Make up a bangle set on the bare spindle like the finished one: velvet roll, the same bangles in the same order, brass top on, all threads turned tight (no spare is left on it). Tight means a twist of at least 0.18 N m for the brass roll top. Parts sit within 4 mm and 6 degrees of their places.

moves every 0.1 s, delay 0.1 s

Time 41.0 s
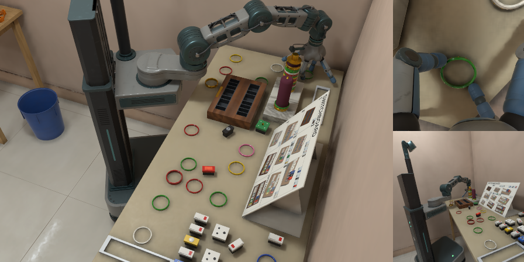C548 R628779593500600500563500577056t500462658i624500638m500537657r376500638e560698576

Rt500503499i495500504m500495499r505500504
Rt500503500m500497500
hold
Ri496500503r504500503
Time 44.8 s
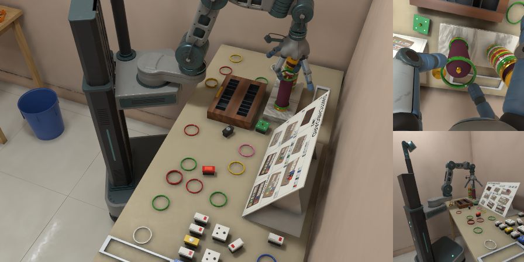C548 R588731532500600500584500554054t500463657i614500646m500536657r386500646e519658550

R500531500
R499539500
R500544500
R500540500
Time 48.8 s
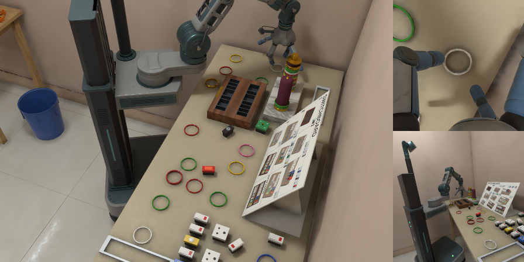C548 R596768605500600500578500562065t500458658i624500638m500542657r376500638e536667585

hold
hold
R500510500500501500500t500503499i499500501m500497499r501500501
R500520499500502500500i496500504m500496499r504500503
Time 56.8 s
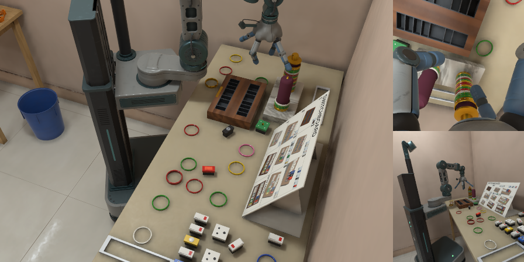C548 R565733563500600499575500566065t500458657i624500639m500542658r376500638e492655563

R467525541501494501500
R468527541500494501500
R468529540500494500500
R469531538501494500500
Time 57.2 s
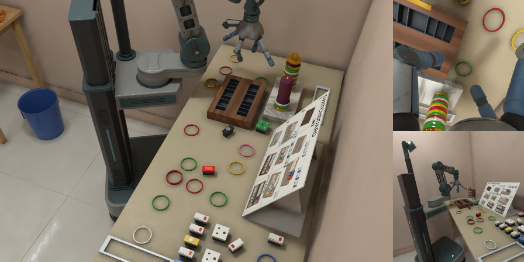C548 R553742579500600499570500571065t500458657i624500639m500542658r376500638e485656565

R472531535501494500500e500500497
R481525526501495501500e516497482
R488518515501497501500e523496476
R491513509501498501500e520497482
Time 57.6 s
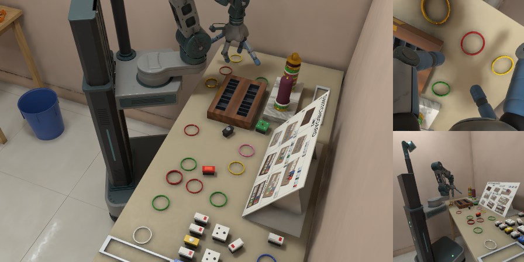C548 R542755593500600499564500577065t500458657i624500639m500542658r376500638e486656563

R492512509501498500500e516497491
R492513510501498500500e515497496
R492514509e515497500
R493517508501499500500e516498504
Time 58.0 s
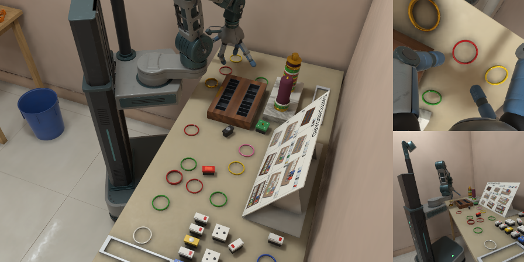C548 R538761597500600500562500579065t500458657i624500639m500542658r376500638e493655559

R494520507e517499508
R496514504e512500506
R499505502e505500502
Re501501500
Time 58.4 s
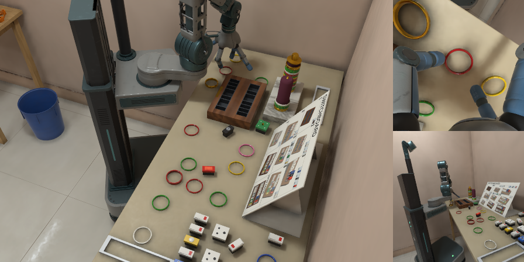C548 R536768600500600500561500579065t500458657i624500639m500542658r376500638e500654561

hold
hold
hold
R500510500t500502499m500496499
R500520500t500503499i498500502m500495499r502500502
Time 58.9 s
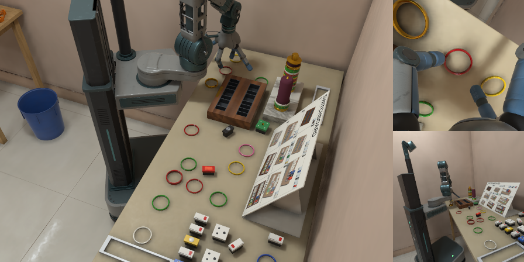C548 R536768601500600500561500579065t500458657i624500639m500542658r376500638e500654561

R500524500499501500500t500502500i500500499m500497499r501500500
R500521499t500502500i498500501m500497499r502500502e517504510
R499516499t500499501i501500499m500502501r499500499
R499511499t500504501m500497501
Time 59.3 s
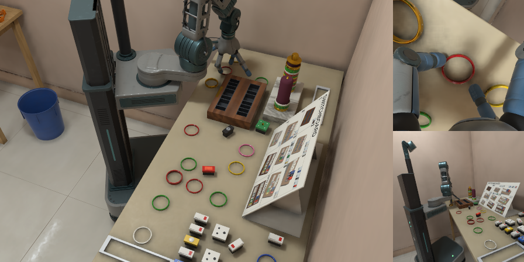C548 R536777601500600499562501579058t500461657i623500639m500538657r377500639e506655567

R500507501
R500505500t500501500m500499500
R500506500t500503499i497500503m500496499r501500501
Ri495500504r503500503
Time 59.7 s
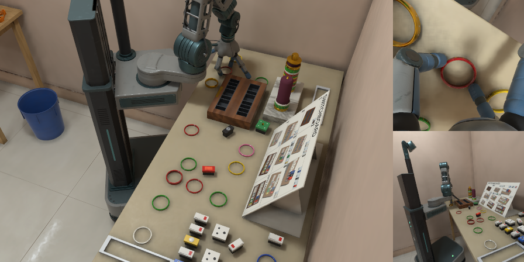C548 R536779600500600500562500579057t500462658i624500638m500538657r376500639e508656568

Ri495500504r504500503
Ri496500503r503500503
Ri495500504r503500503
Rr505500504
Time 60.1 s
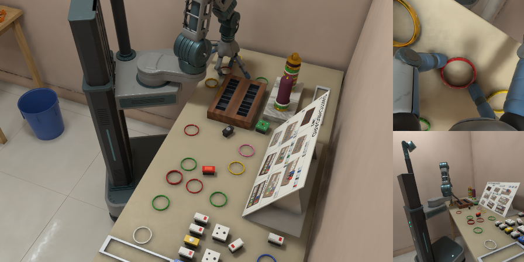C548 R536779601500600500562500579056t500462657i618500643m500538657r380500642e508656568

Rr502500502
R500505500
R500501500e501502495
R500496500
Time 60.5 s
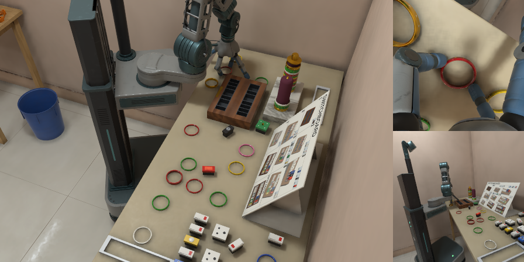C548 R536779601500600499562500579056t500462657i615500646m500537657r383500644e508656568

R500493499i499500501r499500499
R500489500m500496499
R501483500
R502475497500501500500e489498477
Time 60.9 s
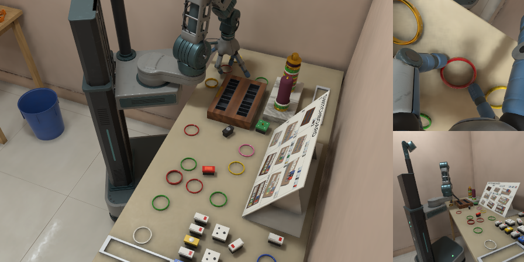C548 R536776600500600500562500579055t500463657i614500647m500537657r382500644e507656565

R506465493500503500500i501500499
R510457487500505501500
R515455482500505501500
R519458476500505500500i499500500
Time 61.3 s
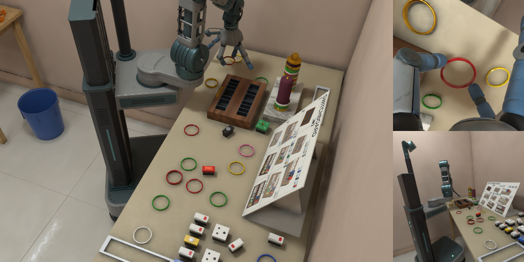C548 R539760597500600500566500576055t500463657i615500646m500537657r382500643e500655553

R523462470500505500500
R526466468500505500500
R528469466499505500500
R529472464499505500500
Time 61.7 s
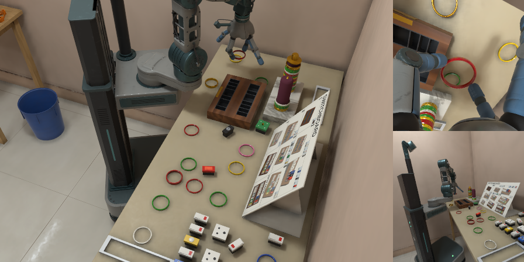C548 R550743582500600501571499570055t500463657i613500646m500537657r382500643e493654544

R530476462499506500500
R531479461499506500500
R532482461499505500500
R532484461500505500500
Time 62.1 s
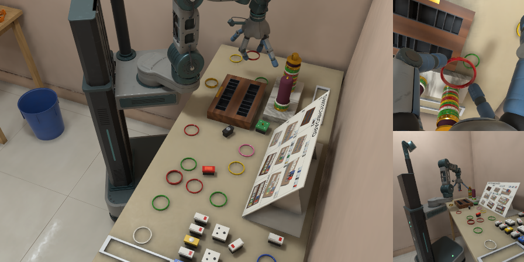C548 R561734568500600500576500565055t500463657i613500646m500537657r382500643e494654543

R532486460500505500500
R532488459499505500500
R533491459499505499500
R534494459499506499500
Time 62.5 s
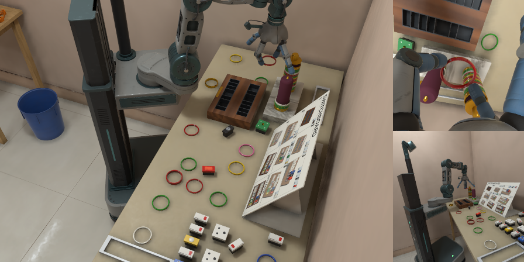C548 R574728551499600501580500560055t500463657i613500646m500537657r382500643e502655541

R532498460499505499500
R528502465500504500500
R520507476
R512509486499501499500
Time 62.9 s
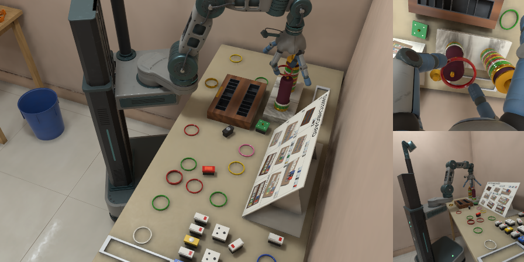C548 R586728535499600501584501554055t500463657i613500646m500537657r382500643e514659538

R505506495
hold
hold
hold
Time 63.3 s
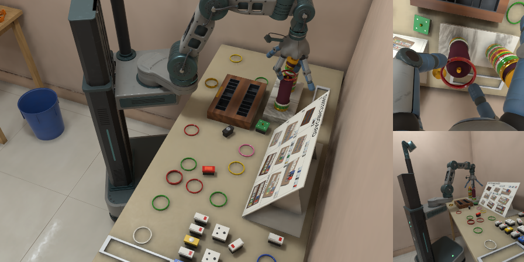C548 R588730532500600500584500554055t500463657i613500646m500537657r382500643e517660537

hold
R500509500e500502496
R500518501
R500526500
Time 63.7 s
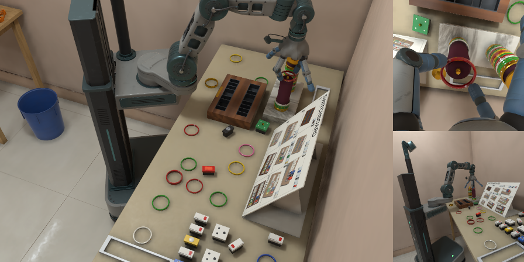C548 R588732532500600500584500554055t500463657i613500646m500537657r382500643e517660537

R500531501
R500539500
R500544499
R500540500
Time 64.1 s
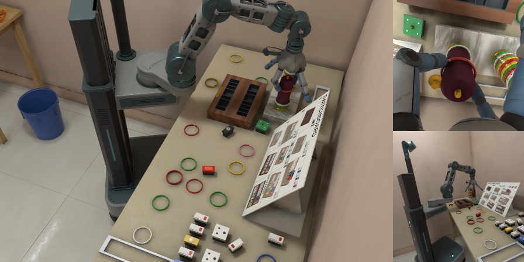C548 R588747532500600500584501554055t500463657i613500646m500537657r382500643e519662536

R499531501m500497499
R499517500t500501500m500499500
R500506500t500499500m500501500
Rt500497500m500503500
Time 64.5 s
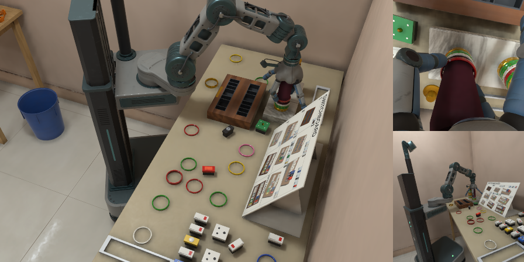C548 R588758533500600500584500554056t500463657i613500646m500537657r382500643e522664536

R500500500t500496500m500504500
Ri503500498m500503500r498500499
Rt500498500i507500495r496500497
R500498500i507500495m500501500r496500496
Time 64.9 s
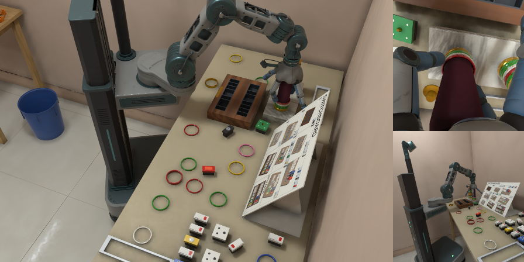C548 R588758533500600500584500554063t500459658i615500645m500541657r381500643e522664536

R500488500i506500495r496500496
R500474500i505500496
R500459500
R500451500i502500498r499500499
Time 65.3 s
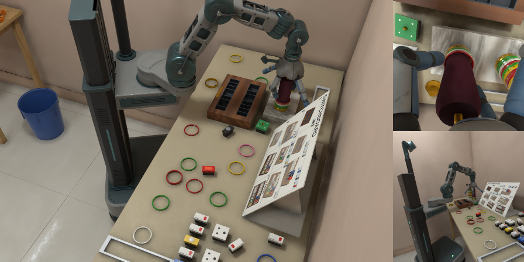C548 R588751532500600500584500554064t500458658i623500639m500542657r377500639e521663536

R498450498
R495454495
R488462488500501501500
R480470481500502501500
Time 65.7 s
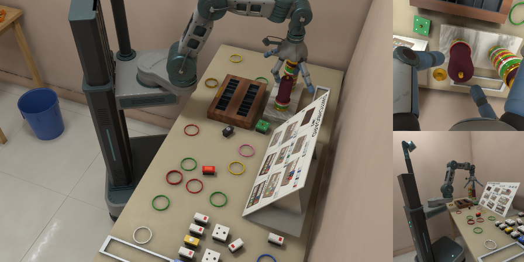C548 R587730531500600500584500554065t500458657i624500638m500542657r376500638e515660537

R470479472500502500500
R463486465500502500500e466494484
R460493461500502500500
R460499460500503501500
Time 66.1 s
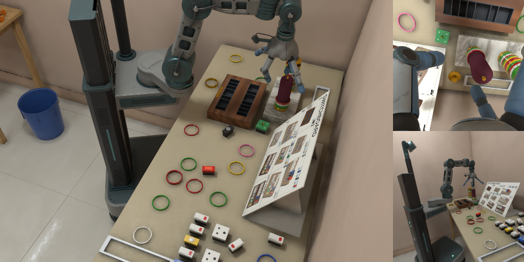C548 R573722519501600500586499551065t500458657i624500638m500542657r376500638e504657532

R460503462500503501500
R459506462500503501500
R459508461
R460510461500502500500
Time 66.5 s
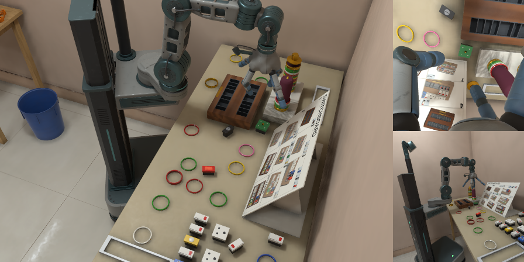C548 R554725500500600500588500548065t500458657i624500638m500542657r376500638e486655527

R460512462500503500500
R459513462500503501500
R460513462500503501500
R461515462
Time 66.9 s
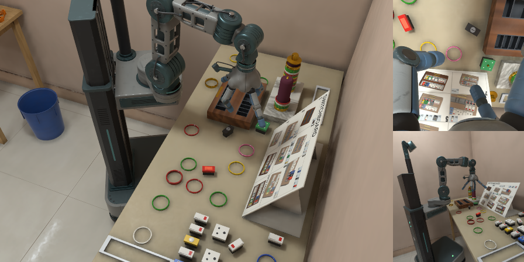C548 R538729487500600500589500545065t500458657i624500638m500542657r376500638e479655525

R461516463499503500500
R461516463499503500500
R461517463500503500500e486501486
R461518463500503500500e488502483
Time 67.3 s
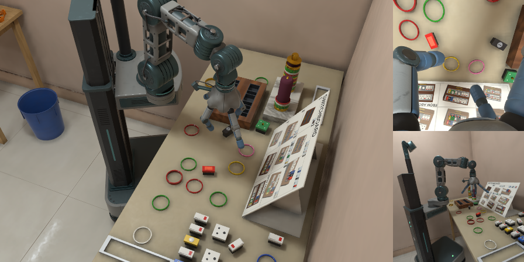C548 R522736471500600500591500541065t500458657i624500638m500542657r376500638e472655521

R461519463
R462519464499502501500
R462519463499503501500
R462520463499503500500
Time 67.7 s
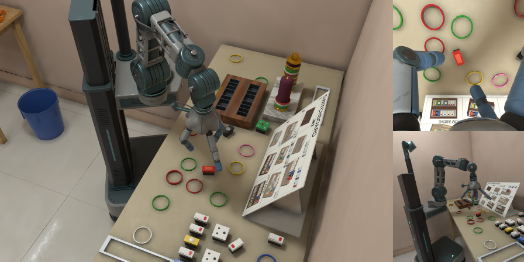C548 R505744455500600501592500539065t500458657i624500638m500542657r376500638e468656513

R461521464499503500500
R462522464499503500500
R463523464499503500500
R463524465499503500500
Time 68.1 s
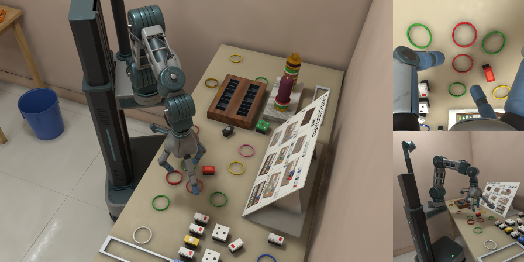C548 R486755438500600501594500534065t500458657i624500638m500542657r376500638e464660500

R464525466
R467526469499502500500
R476523476
R485518485
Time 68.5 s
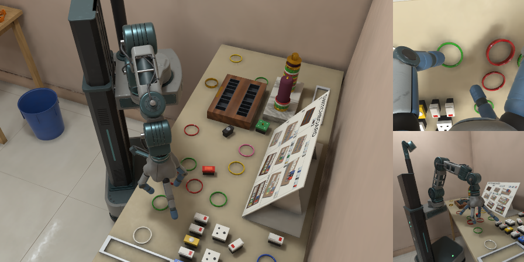C548 R473764427500600501595499532065t500458657i624500638m500542657r376500638e460665490

R494510493
R498504498
hold
hold
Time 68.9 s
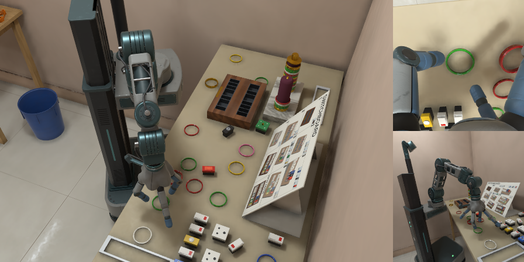C548 R471768424500600500595500532065t500458657i624500638m500542657r376500638e459668486

hold
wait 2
R501499500
hold
hold
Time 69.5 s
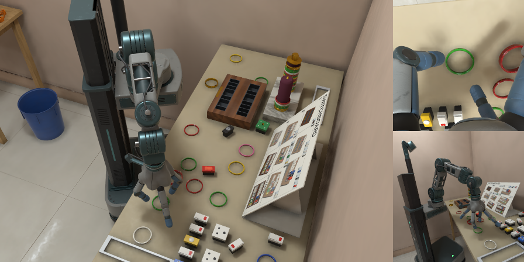C548 R471768424500600500595500532065t500458657i624500638m500542657r376500638e459668486

hold
R500511502500501500500t500502499i499500501m500497499
R500521503500503500500t500503499i497500503m500496499r502500502
R500524502t500502500i500500501m500498500r501500500
R501520501500502500500t500502500i497500503m500498500r502500502
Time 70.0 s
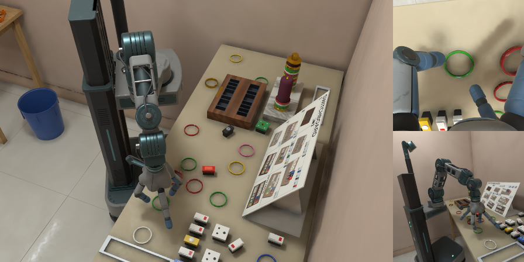C548 R471774425500600500596500529060t500460657i622500640m500539657r377500639e460669484

R500516501t500499501i502500498m500501501r499500499
R500512500t500504501m500497501
R500508500m500496500
R501506501t500501500i501500499m500499500
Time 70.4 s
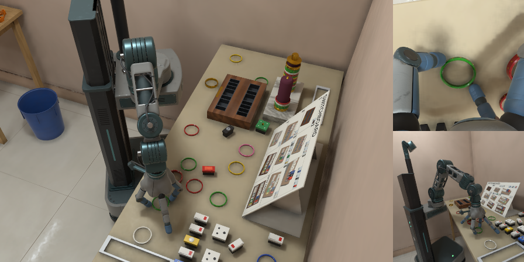C548 R471779425500600500596500528058t500462657i623500639m500539657r377500639e460671482

Rt500502499i497500503m500496499r501500501
Ri495500504r503500503
Rt500503499i493500506r504500503
Rr504500503
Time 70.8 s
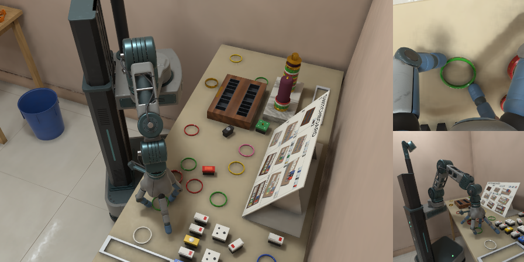C548 R471779425500600500596500528056t500462657i622500640m500537657r377500639e461671482

Rt500503500i495500504r503500503
Rr505500504
hold
hold
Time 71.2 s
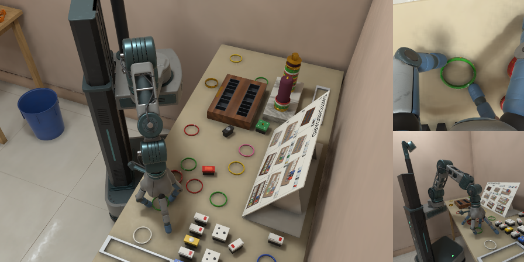C548 R471779425500600500596500528056t500463657i615500645m500537657r382500644e460671482

R500501501
R500497501
R501493500i499500501r501500501
R501489501m500496499
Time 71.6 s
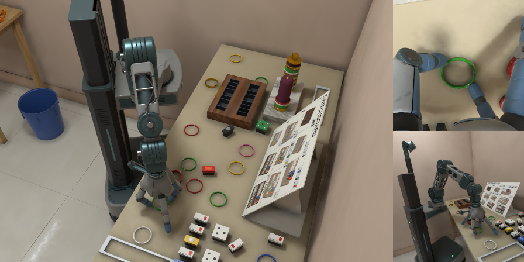C548 R471779425500600500596500528055t500463657i615500646m500537657r385500646e460671482

R504483504
R509478509e499489514
R520473518500498500500i500500499r499500499e503486521
R527471526
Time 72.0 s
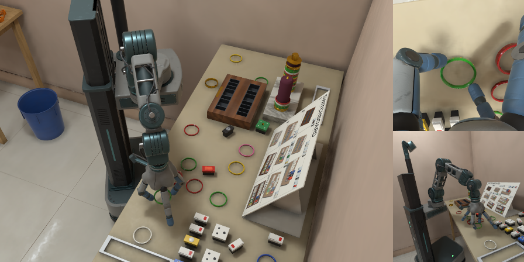C548 R474771427500600500596500528055t500463657i614500647m500537657r386500647e460668486

R534471531500497500500
R536473534500497500500i500500501r501500500
R536476534501497500500
R537478535501497500500
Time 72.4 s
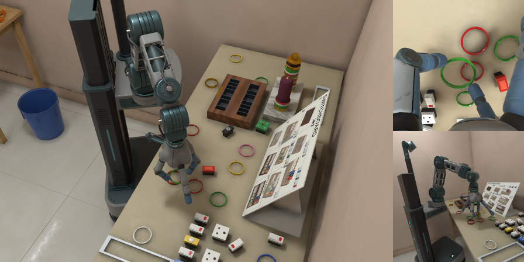C548 R490758442500600499595500533055t500463657i614500646m500537657r386500646e465659502

R538479535501497500500i501500499
R538480536501497500500i504500497
R538481536501497500500
R538482536501497500500
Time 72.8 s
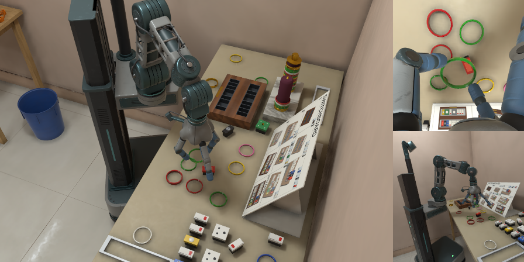C548 R504750455500600499593500536055t500463657i616500645m500537657r387500646e468656510

R539482537501497500500
R539483537501497500500e507498513
R539484536501497500500
R538485536501497500500
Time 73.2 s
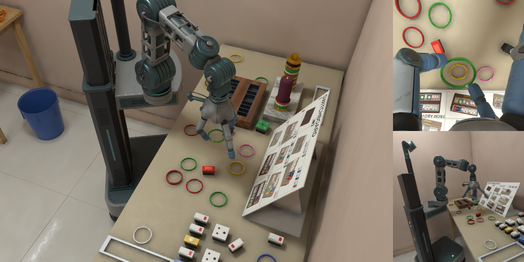C548 R521743470500600500592500540055t500463657i618500644m500537657r387500646e471655518

R539485536500497500500
R539485537500496500500
R539486537
R539486537501497500500
